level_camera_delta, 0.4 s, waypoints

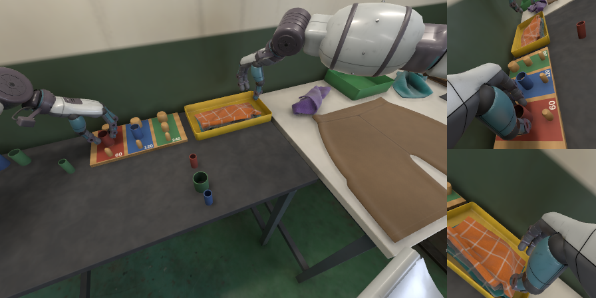R 98 401 644, 0 100 0, -53 0 85, 52, tips 21 22 153, 30 94 154, 6 94 154. L -405 465 469, 2 100 2, -73 3 -68, 28, tips 21 -33 153, 30 -80 155, 6 -83 155. Head -32 49. Camera 529, 0 75 66, 100 0 0

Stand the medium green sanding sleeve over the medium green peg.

R500500500500500500501t500499500i500500500m500499500 L500499500500500500521t500510500i500489500m500491500 E502500
